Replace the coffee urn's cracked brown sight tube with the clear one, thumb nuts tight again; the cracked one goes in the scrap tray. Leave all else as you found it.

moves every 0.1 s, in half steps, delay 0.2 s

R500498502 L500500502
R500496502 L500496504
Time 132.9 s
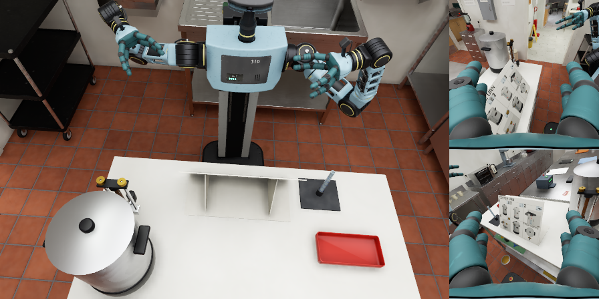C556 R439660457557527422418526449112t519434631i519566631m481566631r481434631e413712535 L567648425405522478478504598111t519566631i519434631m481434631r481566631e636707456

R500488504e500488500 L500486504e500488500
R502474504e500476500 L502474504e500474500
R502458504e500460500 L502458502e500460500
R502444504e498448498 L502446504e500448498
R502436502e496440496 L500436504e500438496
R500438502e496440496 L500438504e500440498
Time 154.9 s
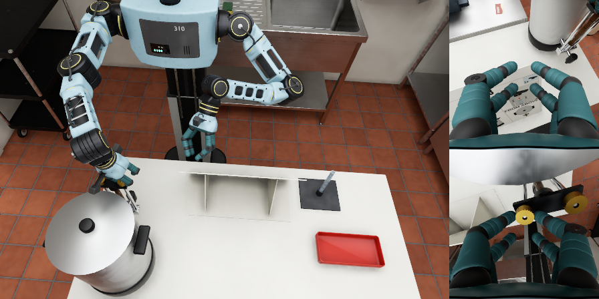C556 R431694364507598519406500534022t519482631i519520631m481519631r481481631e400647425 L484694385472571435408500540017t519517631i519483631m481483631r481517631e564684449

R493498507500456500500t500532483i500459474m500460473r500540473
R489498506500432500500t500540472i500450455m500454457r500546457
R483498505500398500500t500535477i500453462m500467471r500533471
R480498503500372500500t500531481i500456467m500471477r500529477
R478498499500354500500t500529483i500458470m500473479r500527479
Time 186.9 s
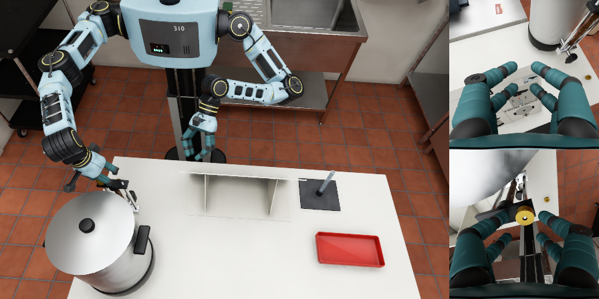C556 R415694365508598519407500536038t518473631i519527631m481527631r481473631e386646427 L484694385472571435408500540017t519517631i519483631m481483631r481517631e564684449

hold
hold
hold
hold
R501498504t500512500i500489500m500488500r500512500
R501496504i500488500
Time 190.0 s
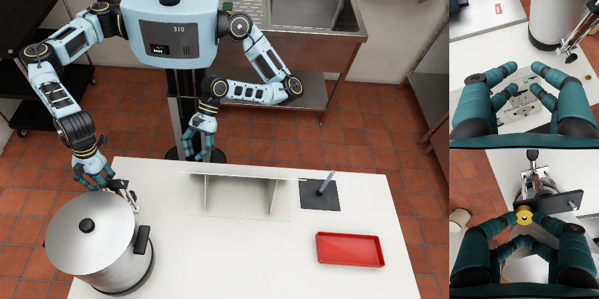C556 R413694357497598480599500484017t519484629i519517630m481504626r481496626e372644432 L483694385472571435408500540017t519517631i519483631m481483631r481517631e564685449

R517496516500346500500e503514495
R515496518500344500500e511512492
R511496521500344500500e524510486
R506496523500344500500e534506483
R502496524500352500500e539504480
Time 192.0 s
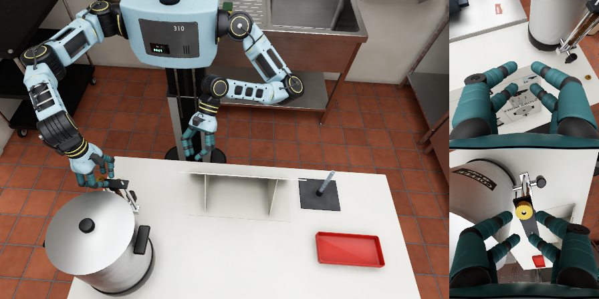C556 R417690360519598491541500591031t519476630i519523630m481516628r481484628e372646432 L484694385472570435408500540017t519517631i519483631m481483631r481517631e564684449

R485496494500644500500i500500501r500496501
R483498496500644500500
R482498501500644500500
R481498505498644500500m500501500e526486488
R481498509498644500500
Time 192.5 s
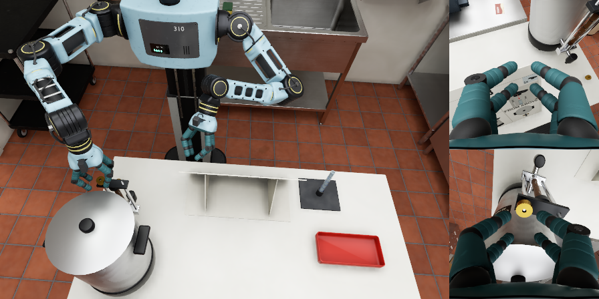C556 R414689357504598480598500522033t519475631i519525631m481523631r481476631e371642433 L484694385472571435408500540017t519517631i519483631m481483631r481517631e564685449

R483498511498644500500
R486498514498644500500
R489500518500644500500
R491500520500644500500e548496483
R495502521500644500500
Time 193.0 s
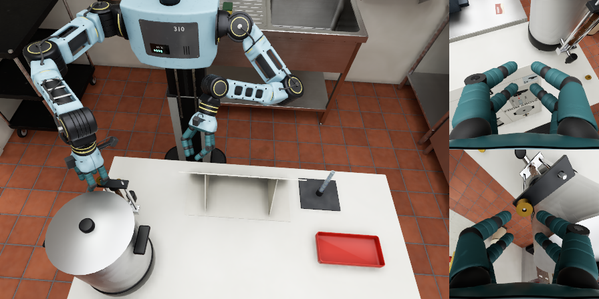C556 R410689359484598487561500421033t519475631i519524631m481524631r481476631e376641430 L484694385472571435408500540017t519517631i519483631m481483631r481517631e564685449

R499504522498644500500
R503512522498644500500
R507520521500642500500
R509522519500642500500
R513520518500642500500e525512492
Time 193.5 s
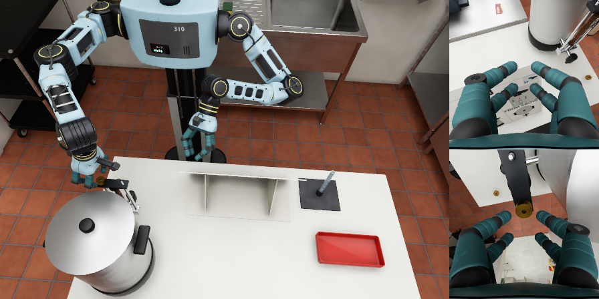C556 R410690362481598505473500404033t519475631i519524631m481524631r481476631e384641428 L484694385472570435408500540017t519517631i519483631m481483631r481517631e564685449

R514512514500644502500
R516504512500644502500
R515500508500644500500
R515500506500636500500
R510500502500598500500
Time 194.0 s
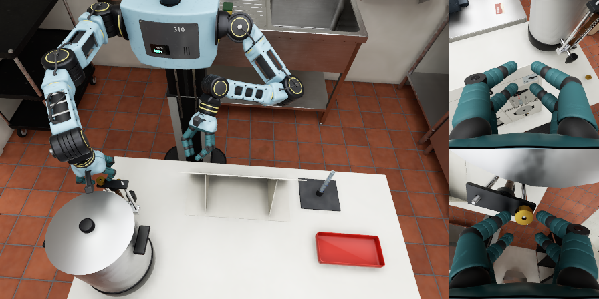C556 R413694365496598521401500483033t519475631i519524631m481524631r481476631e389644427 L484694385472571435408500540017t519517631i519483631m481483631r481517631e564685449

R507498503500554500500
hold
hold
hold
hold
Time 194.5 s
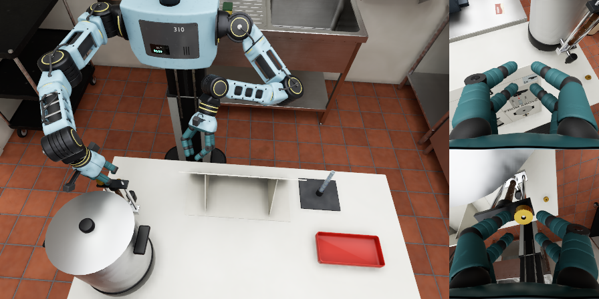C556 R415694365507598520407500536033t519475631i519524631m481524631r481476631e386646427 L484694385472571435408500540017t519517631i519483631m481483631r481517631e564685449

R499500504500498500500t500510500i500494499m500495500r500504500
R499500504500496500500
R499500504500494500500t500504500i500494500m500495500r500504500
R497500505500492500500t500499500i500495500m500495500r500504500
R495500505500488500500i500501500m500495500r500504500
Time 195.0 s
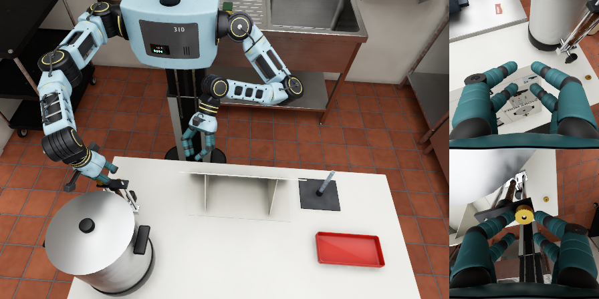C556 R415694365507598520406500535022t519482631i519520631m481521631r481479631e386646427 L484694385472571435408500540017t519517631i519483631m481483631r481517631e564685449

R495500505500480500500r500504500
R493500505500458500500t500509497i500487496m500489496r500511496
R491498505498430500500t500525488i500463480m500467480r500533481
R486498504498396500500t499537476i500450459m500455460r500545461e517488495
R482498503500370500500t499538474i500450454m500462462r500538463e514486500
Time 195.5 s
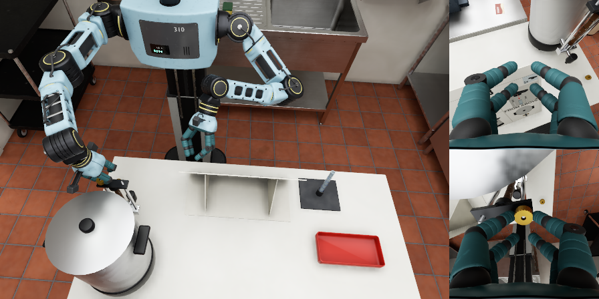C556 R414694365504598521402500519019t519482631i519517631m481511629r481488629e387646427 L484694385472571435408500540017t519517631i519483631m481483631r481517631e564685449

R482496499500354500500t500536476i500451456m500464466r500536467e508488499
R481496495500348500500t501535477i500451457m500465467r500535468e496492501
R484496490500344500500t501535478m500465468r500535469e488492502
R488496488500344500500i500451458e477492506
R492498485502344500500t499534478i500452458e471490510
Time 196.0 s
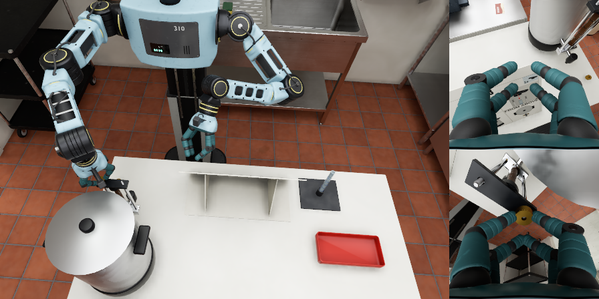C556 R411694364486598515427500432017t519484629i519516630m481504626r481495626e387644427 L484694385472571435408500540017t519517631i519483631m481483631r481517631e564684449

R496496484502344500500t499534479m500466469r500534470
R500498484500344500500
R504496485500344500500
R508496487500344500500e458500516
R513498490502344500500e464498516
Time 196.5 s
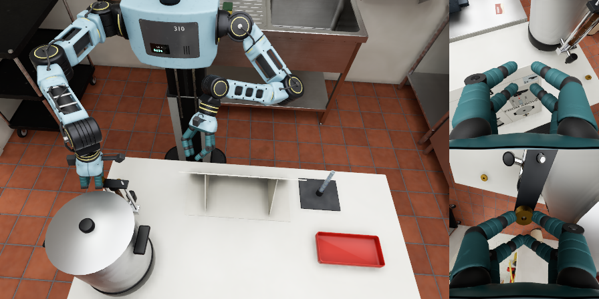C556 R409694361480598496519500402017t519484630i519516630m481504626r481495626e380642429 L484694385472571435408500540017t519517631i519483631m481483631r481517631e564684449

R515498494502344500500
R518498497500346500500
R518496501500346500500
R519496505500344500500
R518496509500344500500e494510503
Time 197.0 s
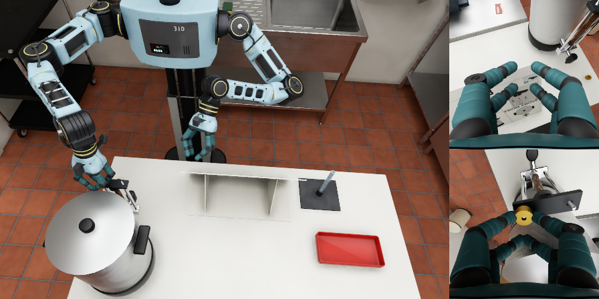C556 R413694357497598479599500484017t519484629i519516630m481504626r481495626e372643432 L484694385472571435408500540017t519517631i519483631m481483631r481517631e564684449

R516498514500344500500e504510497
R513498518500344500500e513510492
R511498521500344500500e522510487
R505496521500344500500e532508483
R503496522498352500500e538502482
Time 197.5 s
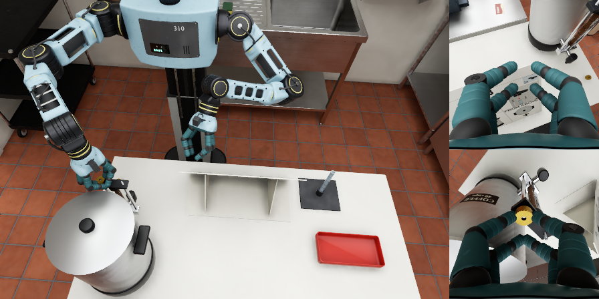C556 R417694359517598488558500582017t519484630i519516630m481504626r481495626e370646433 L484694385472571435408500540017t519517631i519483631m481483631r481517631e564684449

R501496518498392500500
hold
hold
hold
hold
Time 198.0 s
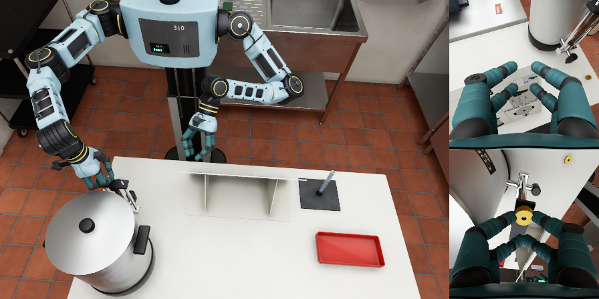C556 R418694362521598504482500598017t519484630i519516630m481504626r481495626e375646431 L484694385472571435408500540017t519517631i519483631m481483631r481517631e564684449

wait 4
R501494504
hold
hold
R501494504500504500500t500518492i500470484m500480487r500520488
R500492502500514500500t500499500i500499500m500501500r500501500
R500486498498540500500t500498500i500502500m500502500r500498500
R499482494498570500500t500497500i500504500m500504500r500496500
R498476490498602500500t500494500i500505499m500510501r500491501e479488509 Le497500496
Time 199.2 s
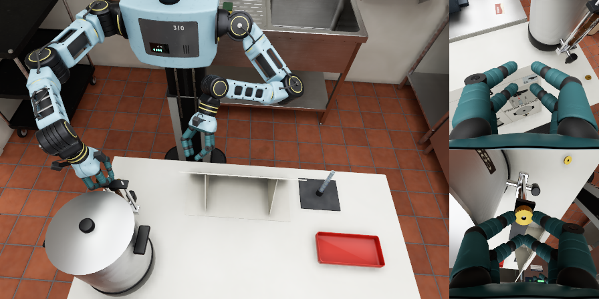C556 R418694362521598504484499599019t519482630i519517631m481505626r481494626e375646430 L483694385472571435408500540017t519517631i519483631m481483631r481517631e564684449

R494476489500624500500t500493501i500505500m500513503r500488503e481484509
R492480487500636500500t500497501m500513504r500488504e483480511
R488488488500642498500m500510503r500491503
R486494490500644498500r500494502
R485496494500644498500
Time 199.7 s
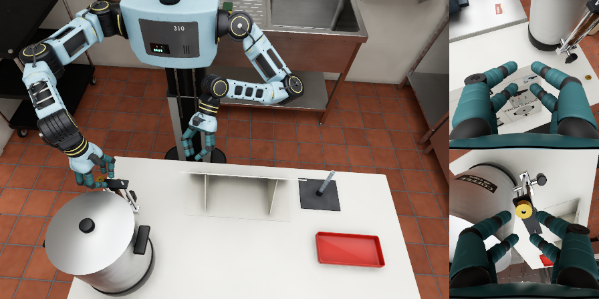C556 R417690359518598489550500586033t519475631i519524631m481518629r481482629e371644433 L484694385472570435408500540017t519517631i519483631m481483631r481517631e564684449

R482500499500644500500
R482498501500644500500t499500500m500501500e521486491
R483498505500644500500r500499500e528482488
R483498507500644500500
R484500513500644500500
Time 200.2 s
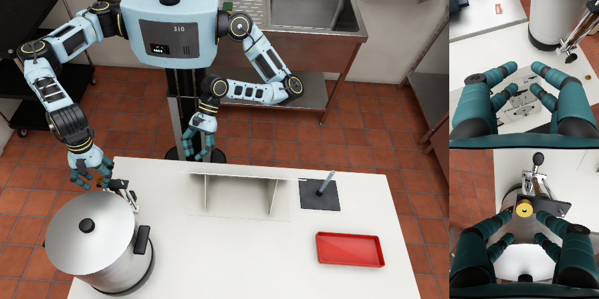C556 R414689357502598480599500512032t519476631i519524631m481523631r481476631e371642433 L484694385472570435408500540017t519517631i519483631m481483631r481517631e564684449

R486498514498644500500
R489498518498644500500
R491498520498644500500e546496483
R495502521500644500500
R499506522500644500500
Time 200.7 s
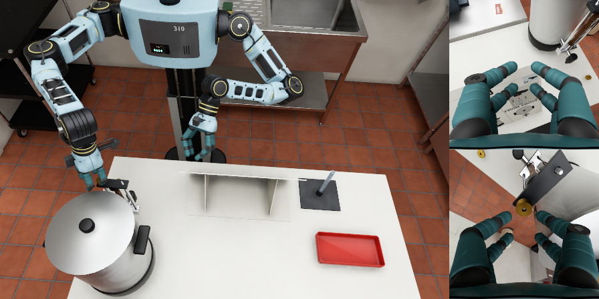C556 R410689359483598489553500415032t518476631i519524631m481524631r481476631e378640430 L484694385472571435408500540017t519517631i519483631m481483631r481517631e564684449

R503512522500644500500
R505520521500644502500
R509522519500642502500
R511520519500642500500e521512495
R514512514498642500500
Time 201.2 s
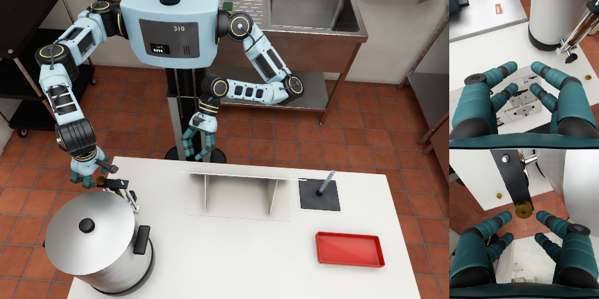C556 R410690363481598508463500407032t518476631i519524631m481524631r481476631e386642427 L484694385472571435408500540017t519517631i519483631m481483631r481517631e564684449

R516504512498644500500
R517500507500644500500
R517500506500636500500
R510500502500598500500
R507500503500554500500
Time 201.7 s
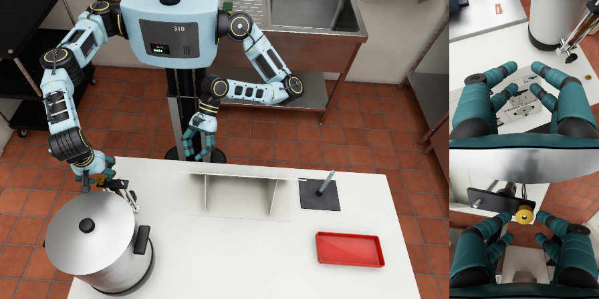C556 R414693365499598520400500493032t518476631i519524631m481524631r481476631e388644427 L484694385472570435408500540017t519517631i519483631m481483631r481517631e564684449

R501498504
hold
hold
hold
hold
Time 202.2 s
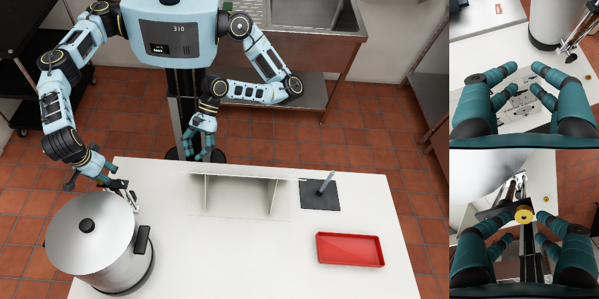C556 R415694365507598519407500536032t518476631i519524631m481524631r481476631e385645427 L484694385472571435408500540017t519517631i519483631m481483631r481517631e564684449

hold
R499502504
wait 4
R499498504500498500500t500505500i500495500m500496500r500505500
R499498504500496500500
R498498502500494500500t500505500i500495500r500505500
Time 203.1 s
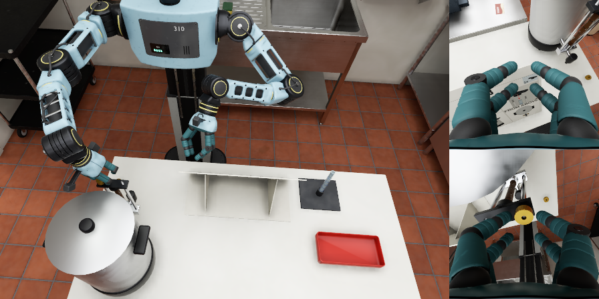C556 R415694365507598519407500536032t518476631i519524631m481524631r481476631e385646427 L484694385472571435408500540017t519517631i519483631m481483631r481517631e564684449

R499498504500494500500t500505500i500495500m500496500r500505500
R497498505500488500500t501500500i500495500r500505500
R495498505500480500500t500499500i500501500m500496500
R493500505500456500500t500502499i500498499m500500501r500501499
R491500505500432500500t500519492i500474488m500477489r500523488
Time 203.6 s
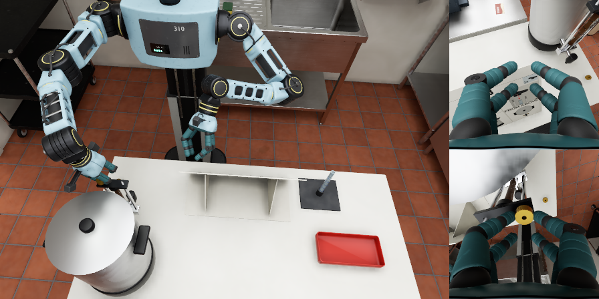C556 R415694365507598520405500532022t518481631i519519631m481519631r481483631e386645427 L484694385472571435408500540017t519517631i519483631m481483631r481517631e564684449

R486498504500398500500t500533481i500455468m500458470r500542469e520488499
R482498503500372500500t500540471i500448450m500454454r500545454e516486498
R482496499500354500500t500538474i500449452m500462463r500536464e510486498
R479496497500346500500t500536476i500450454m500463465r500535466e494492501
R481496493500344500500t499535477m500463466r500535467e484492504
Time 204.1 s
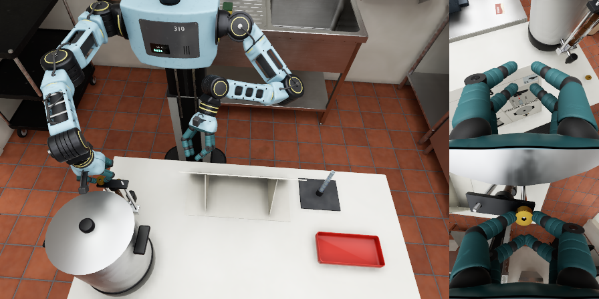C556 R413694365496598520402500480017t519484629i519517631m481506626r481497625e388644427 L484694384472571435408500540017t519517631i519483631m481483631r481517631e564684449

R484496490500344500500i500451455m500464466r500534468e477490506
R488496486500344500500
R492496485500344500500
R496496484502344500500
R500496484502344500500e458496516
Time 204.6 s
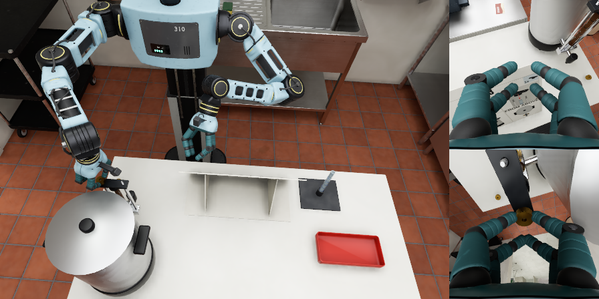C556 R410694362480598505474500403016t518484629i519517630m481506626r481497625e384642428 L484694385472570435408500540017t519517631i519483631m481483631r481517631e564684449

R504496485500344500500e461496512
R508496487500344500500e458498518
R510496488500346500500e462506518
R513496492500346500500e470512513
R516496496500344500500t501535478i500451456m500464467e475512512
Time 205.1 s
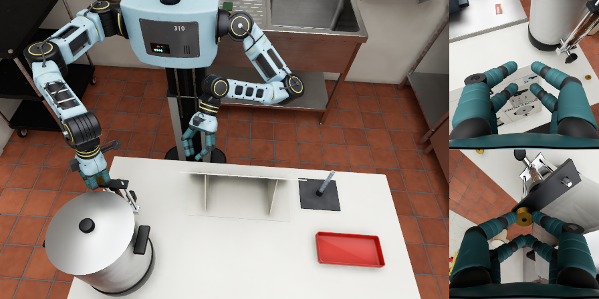C556 R411694359486598484576500435016t518484629i519517630m481506626r481497625e375642431 L484694385472570435408500540017t519517631i519483631m481483631r481517631e564684449

R516496500500344500500e483512509
R517496506500344500500e492512503
R516496510500344500500r500534469e504510497
R514496514500344498500t499534479m500464468e511510494
R513496516500344498500i500451457
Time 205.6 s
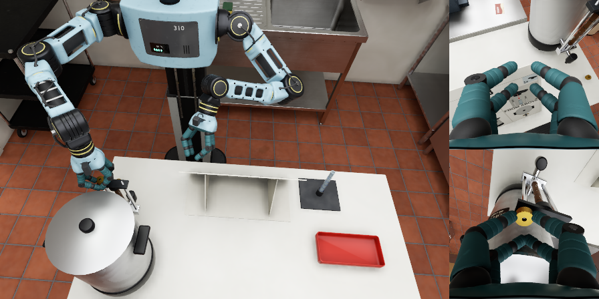C556 R415694358508598481592500539016t520484629i519517630m481506626r481497625e370644433 L484694385472570435408500540017t519517631i519483631m481483631r481517631e564684449

R509496519500344498500m500465468
R507496521500352500500
R505496517498394500500
R504496512498440500500t499533480m500465469r500533470
hold
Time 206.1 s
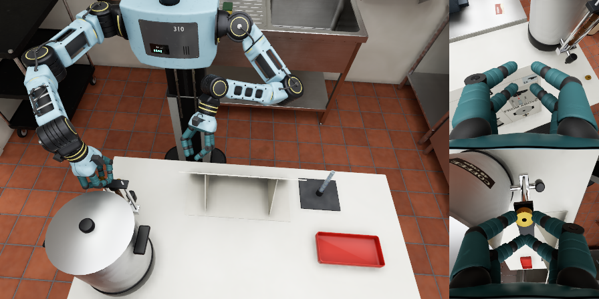C556 R417694361521598499507500600016t519485629i519517630m481506626r481497625e374646431 L483694385472571435408500540017t519517631i519483631m481483631r481517631e564684449

R505496505500494500500
hold
hold
hold
R505496505500508500500t500518492i500470484m500480487r500519488
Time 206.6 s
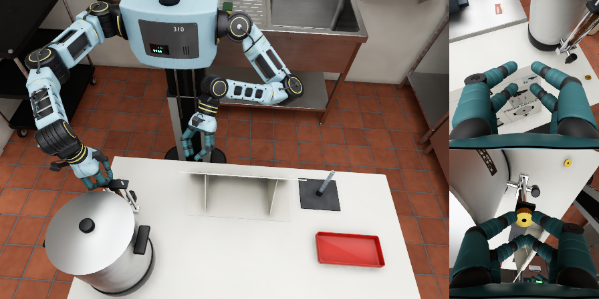C556 R417694362520598504480500598016t519484629i519516630m481506626r481497625e376646430 L483694385472571435408500540017t519517631i519483631m481483631r481517631e564684449

R505494503500516500500t501500500i500501500m500499500r500499500
R504488499500542500500t500498500i500502500m500502500r500498500e493492505
R503482495498570500500t500497500i500504500m500504500r500497500e485490506
R501476492498602500500t499494500i500505500m500509501r500490502e479484509
R496476488500624498500t499493501i500505500m500512503r500486504e477484512
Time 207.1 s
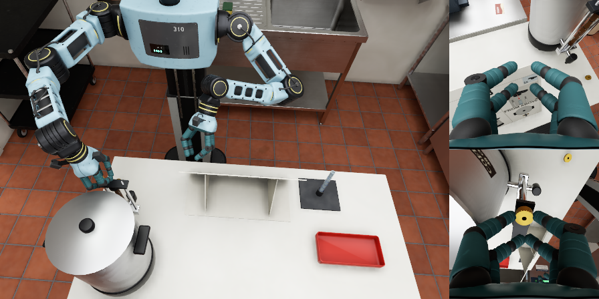C556 R417693362520598502493500600022t519481630i519520631m481508627r481494626e375646431 L484694385472571435408500540017t519517631i519483631m481483631r481517631e564684449

R492480487500638498500t500496501m500511503r500486504e483484509 Le495504497
R488488488500642498500t500499501m500509503r500490503e487486508
R486494490500644500500r500494502e498486502
R485496492500644500500r500496501e506484499
R483498496500644500500m500502500
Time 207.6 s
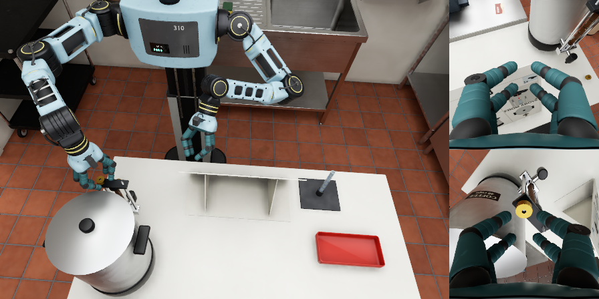C556 R417689359515598486567500574033t519475631i519525631m481521630r481480630e370643433 L484694385472571435408500540017t519517631i519483631m481483631r481517631e564684449

R482498501498644500500
R481498505498644500500m500501500
R481498509498644500500
R483498511500644500500e540492484
R486498514500644500500e544492483
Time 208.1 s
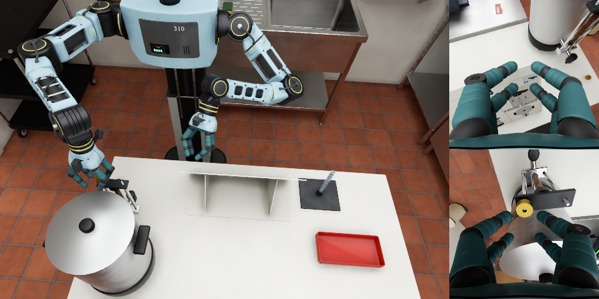C556 R412689357494598480596500471033t519476631i519525631m481524631r481476631e372640432 L484694385472570435408500540017t519517631i519483631m481483631r481517631e564684449

R489498518500644500500e546494483
R491498520498644500500e542502485
R497502521498644500500e546504485
R499506522498644500500e546508483
R503514522500644500500e545512487
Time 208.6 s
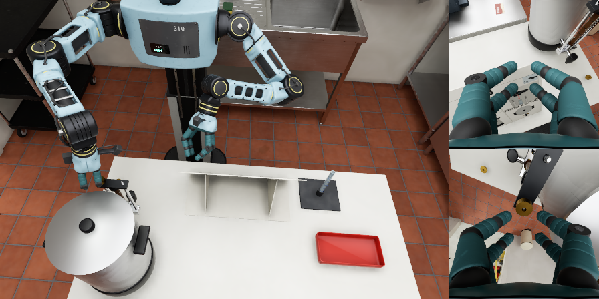C556 R409689360481598493534500406033t519476631i519525631m481524631r481476631e380639429 L484694385472571435408500540017t519517631i519483631m481483631r481517631e564684449

R505518521500644500500e539514488
R509522519500644500500
R511518519500642500500
R514512514500642500500
R516506512500642500500
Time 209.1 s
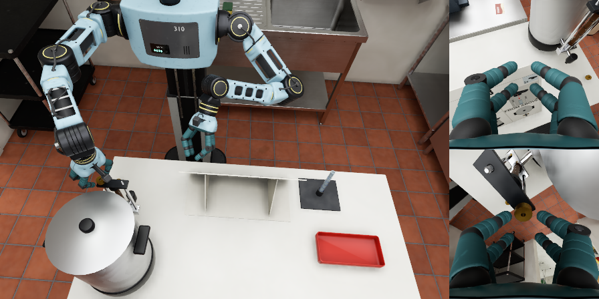C556 R411692364486598515429501429033t519476631i519525631m481524631r481476631e387641427 L484694385472571435408500540017t519517631i519483631m481483631r481517631e564684449

R517502507500644500500
R517500504500636500500e486504502
R511498504500598500500e486502500
R505498503500554500500
R501498504500520500500
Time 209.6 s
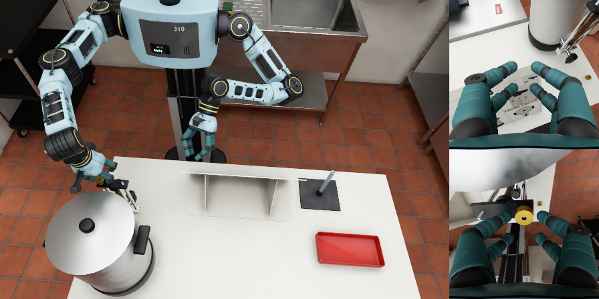C556 R415694365505598520402500521033t519476631i519525631m481524631r481476631e387644427 L484694385472571435408500540017t519517631i519483631m481483631r481517631e564684449

hold
hold
hold
R501500506500498500500t500505500i500495500m500496500r500504500
R501500506500496500500
R499500506500494500500t500505500i500495500m500495500r500504500
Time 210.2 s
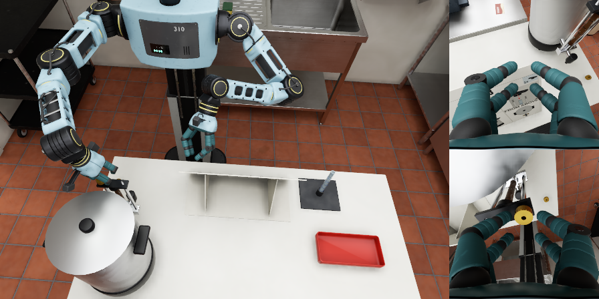C556 R415694365508598519407500536033t519476631i519525631m481524631r481476631e385644427 L484694385472571435408500540017t519517631i519483631m481483631r481517631e564685449

R499500504500492500500t500505500i500495500m500496500r500504500
R497498505500488500500t500501500i500495500m500496500r500504500
R497498505500480500500t500499500i500499500m500496500r500504500
R493498505500458500500t500516493i500476489m500478490r500522490
R491500505500432500500t500532482i500457470m500459472r500541472
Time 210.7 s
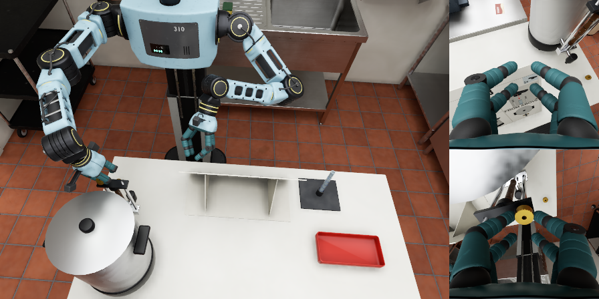C556 R415694365507598520405500532022t519481631i519520631m481518631r481482631e386644427 L484694385472571435408500540017t519517631i519483631m481483631r481517631e564685449

R486498502500398500500t500539472i500449452m500455456r500545456
R482498501498370500500t500536476i500451457m500465467r500535467
R481498497498354500500t500535477i500452458m500466469r500534469e508486497
R481496493500346500500t500534478
R484496488500344500500
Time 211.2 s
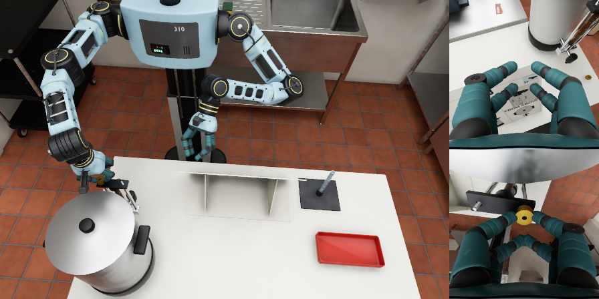C556 R413694366496598521402500480017t519484629i519517630m481505625r481496625e388644427 L484694385472570435408500540017t519517631i519483631m481483631r481517631e564685449

R488496486500344500500
R493496483500344500500
R497496482500344500500e463492512
R502498484500344500500e463490510
R506498483500344500500e461492512
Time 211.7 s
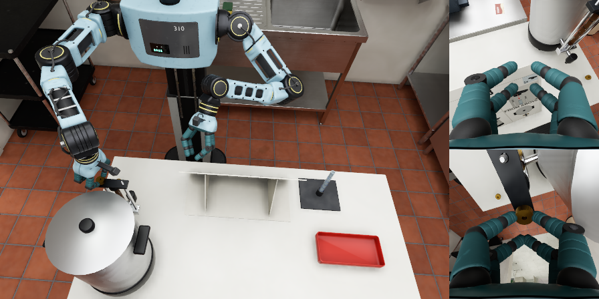C556 R409694363480598505474500403017t519484629i519517630m481505626r481496626e384642428 L484694385472571435408500540017t519517631i519483631m481483631r481517631e564684449

R510496486500344500500e460498514
R515496490502344500500e464504514
R517496493502344500500e468504513
R520498497500344500500
R521496503500344500500
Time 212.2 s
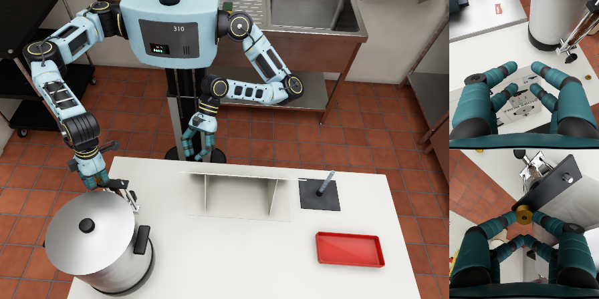C556 R410694358485598486568500427017t519484629i519517630m481505626r481496626e375641431 L484694385472571435408500540017t519517631i519483631m481483631r481517631e564684449

R521496507500344500500
R520496511500344500500
R519498515500344500500e504510497
R515496518500344500500
R512496523500344500500
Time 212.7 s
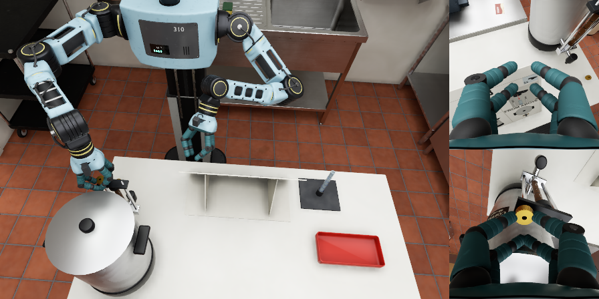C556 R415694357508598481592500539017t519484629i519517630m481505626r481496626e370644433 L483694384472571435408500540017t519517631i519483631m481483631r481517631e564685449

R506498523500344500500i500452457
R504498524500352500500
R499496520500394500500
R498498512498442500500
hold
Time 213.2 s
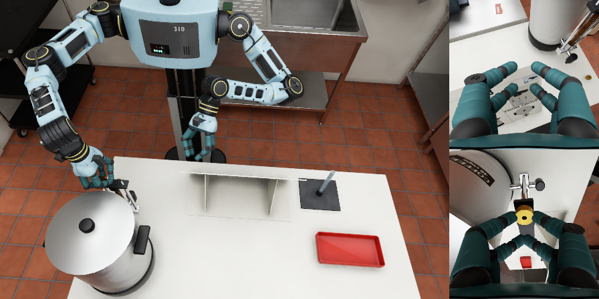C556 R418694361521598499506500600017t519484629i519517630m481505626r481496626e374646431 L484694385472571435408500540017t519517631i519483631m481483631r481517631e564684449

R499498506t500532481i500453460m500467472r500532472
Rt500528485i500457469m500473479r500527479
R499498504500500500500t500523489i500463476m500478486r500521486
Rt499527486i500459471m500474481r500526481
Rt499522490i501464478m500480487r500520487
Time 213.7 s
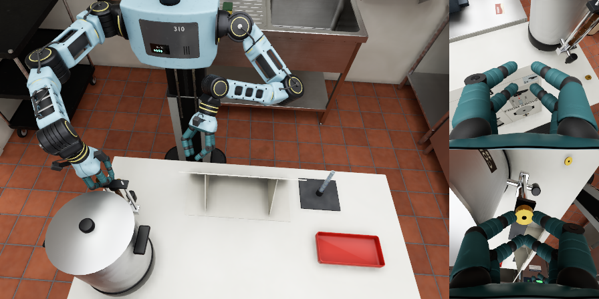C556 R418694362521598504481500598017t519484630i519517630m481505626r481495626e375646430 L484694385472571435408500540017t519517631i519483631m481483631r481517631e564684449

Rt500517494i501472485m500487493r500513493
R499496504500504500500t500509497i500485494m500493497r500507497
R498496502500510500500t500501500i500499500m500499500r500501500e502494500
R500492500500528500500t500499500i500502500m500502500r500498500e496492503
R499488496500554500500t500497500i500504500m500503500r500497500e489488508
